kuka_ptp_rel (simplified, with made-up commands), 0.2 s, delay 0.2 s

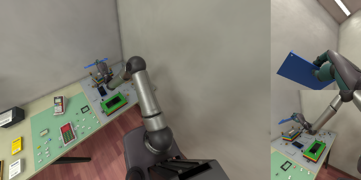R joints -5 60 25 89 -10 -84 -15, 723 267 1123, 93 33 -14, 15 0 99, 0, tips 15 40 124, 24 54 126, 6 55 125, -10 42 56, -22 42 51. Torso joints 721. Base. Camera 15 134 1599, 58 -17 -80, -28 -96 0

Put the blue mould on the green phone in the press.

PTP_REL {A1 -0.03, A2 0.03, A3 -0.08, A4 0.00, A5 -0.09, A6 -0.05, A7 -0.10}
SET_middle({middle_x 0.3, middle_y -1.1, middle_z -0.1})
